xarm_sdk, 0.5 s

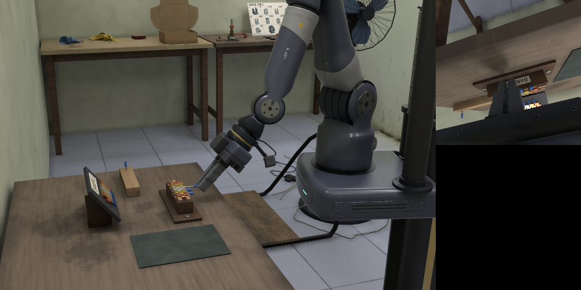R 429 169 41, 66 16 -73, -24 97 0, 4. Camera 454 1231 490, -5 -95 -32, -100 6 0
arm.set_servo_cartesian([429.0, 169.3, 41.1, 179.7, 42.7, -166.4])
arm.set_gripper_position(31)

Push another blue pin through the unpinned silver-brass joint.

arm.set_servo_cartesian([440.2, 172.5, 41.9, 179.7, 42.7, -166.3])
arm.set_gripper_position(13)
